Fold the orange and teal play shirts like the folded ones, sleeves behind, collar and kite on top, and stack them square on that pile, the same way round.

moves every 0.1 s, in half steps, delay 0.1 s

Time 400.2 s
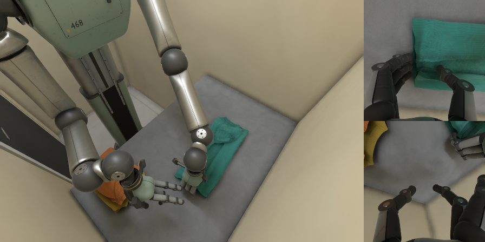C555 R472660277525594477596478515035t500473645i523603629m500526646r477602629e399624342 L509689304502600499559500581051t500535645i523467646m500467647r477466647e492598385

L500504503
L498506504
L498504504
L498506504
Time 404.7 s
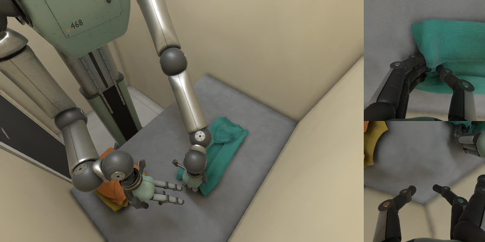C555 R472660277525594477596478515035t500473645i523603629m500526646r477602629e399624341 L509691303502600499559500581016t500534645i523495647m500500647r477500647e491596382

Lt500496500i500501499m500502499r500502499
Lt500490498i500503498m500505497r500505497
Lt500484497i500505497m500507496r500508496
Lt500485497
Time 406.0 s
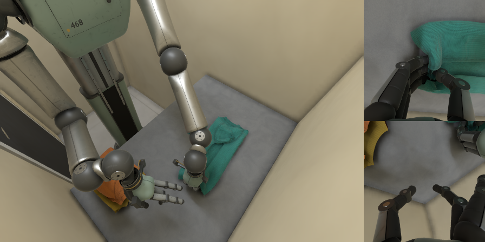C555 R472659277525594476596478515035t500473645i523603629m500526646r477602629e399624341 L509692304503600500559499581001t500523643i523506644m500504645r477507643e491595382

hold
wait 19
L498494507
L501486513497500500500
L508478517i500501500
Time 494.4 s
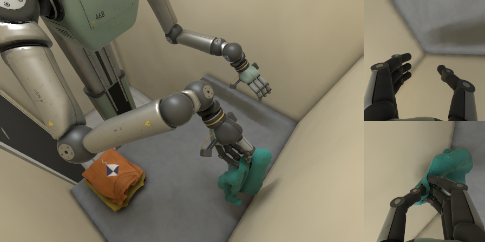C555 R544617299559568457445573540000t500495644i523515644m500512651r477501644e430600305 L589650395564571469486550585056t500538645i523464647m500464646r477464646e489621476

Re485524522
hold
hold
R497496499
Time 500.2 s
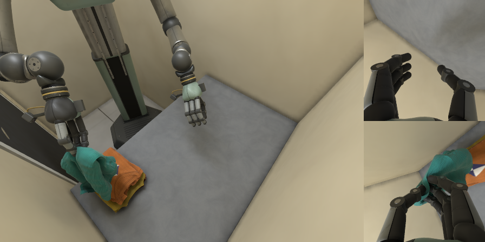C555 R423609304521567429481574565000t500495644i523515644m500512651r477501644e336598383 L517642353532571437540550576056t500538645i523464647m500464646r477464646e486613478

hold
hold
hold
hold
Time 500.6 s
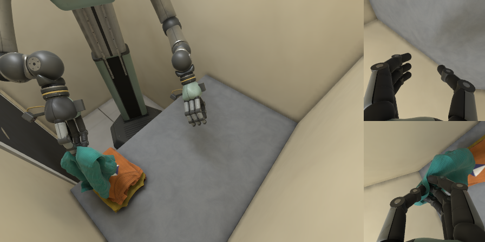C555 R423609304521567429481574565000t500495644i523515644m500512651r477501644e336598384 L517642353532571437540550576056t500538645i523464647m500464646r477464646e486613478

hold
hold
hold
hold
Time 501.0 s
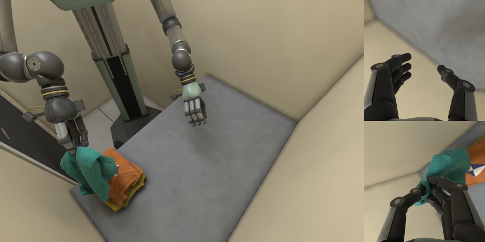C555 R423609304521567429481574565000t500495644i523515644m500512651r477501644e336598384 L517642353532571437540550576056t500538645i523464647m500464646r477464646e486613478

hold
hold
hold
hold
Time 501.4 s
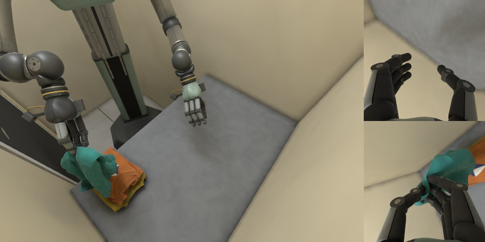C555 R423609304521567429481574565000t500495644i523515644m500512651r477501644e336598384 L517642353532571437540550576056t500538645i523464647m500464646r477464646e486613478

hold
hold
hold
hold
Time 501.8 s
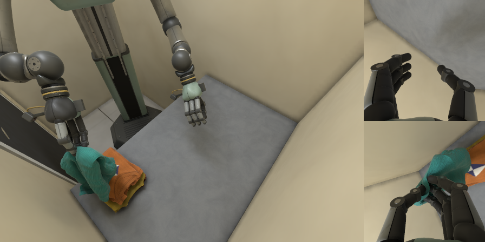C555 R423609304521567429481574565000t500495644i523515644m500512651r477501644e336598384 L517642353532571437540550576056t500538645i523464647m500464646r477464646e486613478

hold
hold
hold
hold
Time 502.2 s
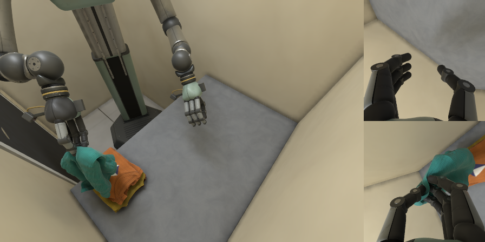C555 R423609304521567429481574565000t500495644i523515644m500512651r477501644e336598384 L517642353532571437540550576056t500538645i523464647m500464646r477464646e486613478

R499498502 Li500499500
R504498500500496500500 L492500503501506498500t500504500i500496500m500496500r500496500
R510498498500492500500 L486502503502510496500t500507500i500492500m500493500r500493500
R513498495502492501500 L483504504502514494500t500510500i500490500m500490500r500490501
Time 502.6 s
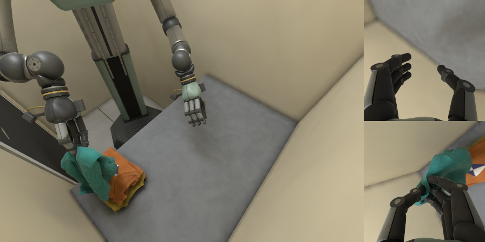C555 R423609304522567429480574564000t500495644i523515644m500512651r477501644e337598383 L516642353531571436542550576057t500538645i523464647m500464646r477463646e486613479

R514500493502490501500 L481504503501516492500t500512500i500489500m500489500r500489500
R516500494500488500500 L481506503501516492500t500513500i500488500m500488500r500488500
R516500494500488500500 L479506504503516493500t500513500i500488500m500488500r500488500
R516498492502488501500 L477506503503518493500t500513500i500488500m500488500r500488500
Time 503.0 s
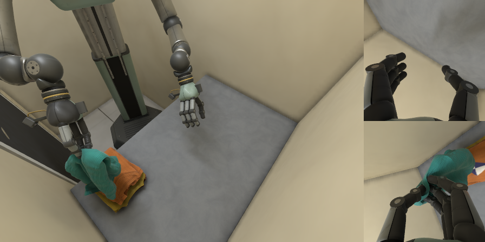C555 R427610302527568432474573563000t500495644i523515644m500512651r477501644e339598383 L513643353528570434552547571080t500549645i523451647m500451647r477451647e487612481

R519498491502486501500 L476506505503520493500t500513500i500488500m500488500r500488500
R521500491502486501500 L476508505503520493500t500513500i500488500m500488500r500489500
R519500491502488501500 L477508503501522492500t500510500i500488500m500488500r500489500
R521498491502486501500 L475506503501522492500t500509500i500491500m500491500r500491500
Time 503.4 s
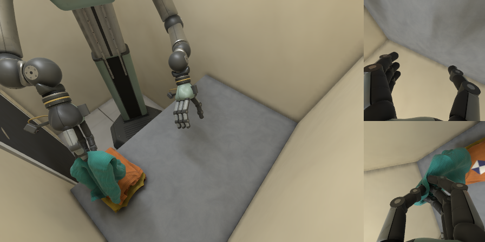C555 R431610300532569436468572562000t500495644i523515644m500512651r477501644e343597381 L508645354522570432565541564110t500564646i523436647m500437647r477437647e489612482

R521500491502486501500 L474506504504522491500t500506500i500494500m500494500r500493500
R521500491502484501500 L472508504504522491500t500506500m500497500
R522500490502484501500 L472508504502522490500
R522500490502486501500 L474508504502522490500
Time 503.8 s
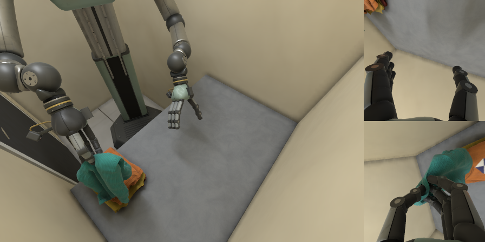C555 R436610298538571441461571559000t500495644i523515644m500512651r477501644e347595379 L502647354515570431577536553126t500573645i523426647m500426647r477426647e491611484

R522500490502486501500 L474506504504522491500
R521500491502484501500e521486487 L472506504503522493500
R520498489500484500500e521484487 L474508504503522493500
R519500491500486500500 L475508503504522491500
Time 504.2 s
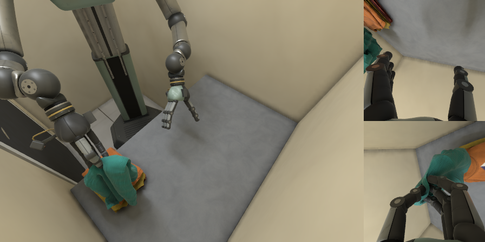C555 R441611295544572446454569555000t500495644i523515644m500512651r477501644e351592376 L496649355509571430587529540126t500576645i523426647m500426647r477426647e494610484

R521498491502486501500 L475506503502522490500
R519500491502486501500 L475506503501520492500
R519500491502488501500 L477506503503520493500
R516500492501488503500 L477506503503518493500
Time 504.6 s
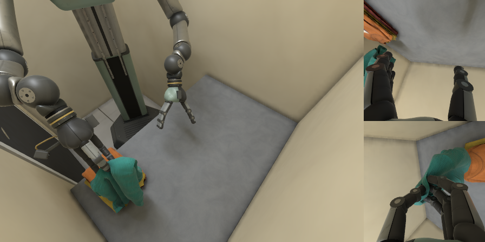C555 R446611292549573452448569550000t500495644i523515644m500512651r477501644e354588373 L491651355502572431594522526126t500576645i523426647m500426647r477426647e496608484

R516496494500488500500 L477506503503518493500
R515498495500488500500 L479504504503516493500
R513500495502490501500 L481504503501516492500
R513500495502490501500 L484504502500514494500
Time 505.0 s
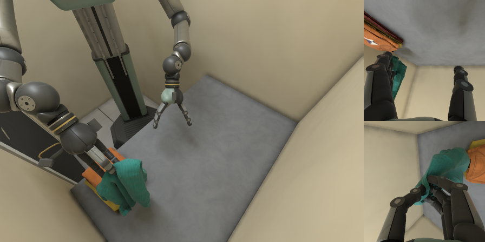C555 R451612291553573457443568546000t500495644i523515644m500512651r477501644e357584370 L487652355497574432598516513126t500576645i523426647m500426647r477426647e498607482

R511498494500492500500 L484502502502512496500
R505498498500496500500
L497500503501502498500
hold
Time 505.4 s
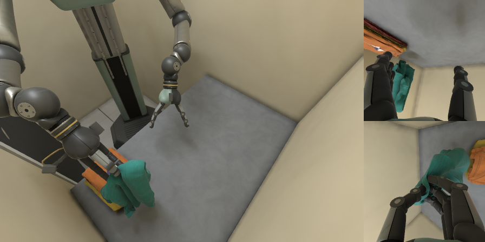C555 R453612289555574461440567543000t500495644i523515644m500512651r477501644e360581368 L484653355494574433599513505126t500576645i523426647m500426647r477426647e499607481

L498498504500500500500
hold
hold
hold
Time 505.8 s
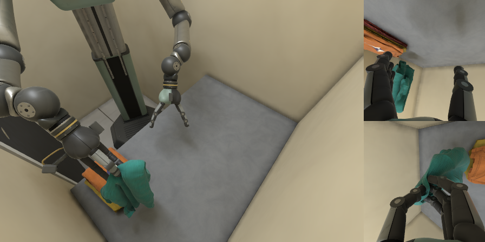C555 R453612289555574461440567543000t500495644i523515644m500512651r477501644e360581368 L484653356494574433599513505126t500576645i523426647m500426647r477426647e499607481

hold
L497498501
hold
hold
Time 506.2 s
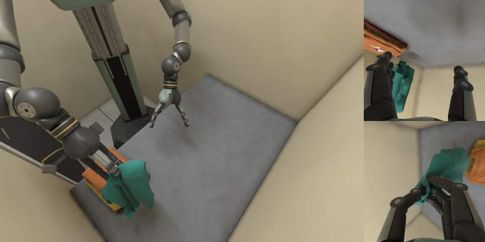C555 R453612289555574461440567543000t500495644i523515644m500512651r477501644e360581368 L484653356494574434599513505126t500576645i523426647m500426647r477426647e499607481

hold
hold
hold
hold
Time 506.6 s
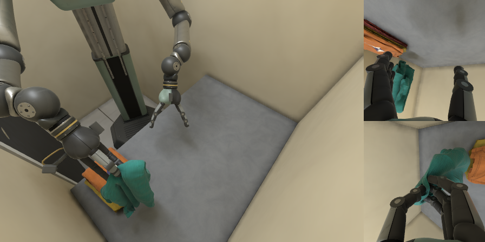C555 R453612289555574461440567543000t500495644i523515644m500512651r477501644e360581368 L484653356494574434599513505126t500576645i523426647m500426647r477426647e499607481

hold
hold
hold
hold
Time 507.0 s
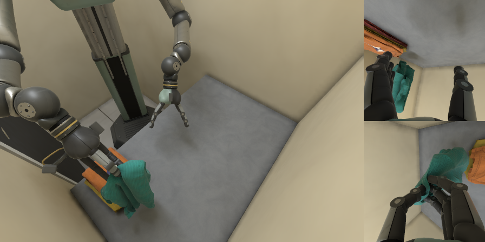C555 R453612289555574461440567543000t500495644i523515644m500512651r477501644e360581368 L484653356494574434599513505126t500576645i523426647m500426647r477426647e499607481

hold
hold
hold
hold
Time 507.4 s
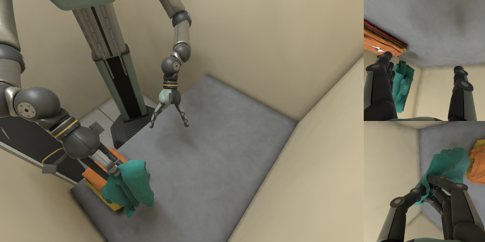C555 R453612289555574461440567543000t500495644i523515644m500512651r477501644e360581368 L484653356494574434599513505126t500576645i523426647m500426647r477426647e499607481

hold
hold
hold
hold
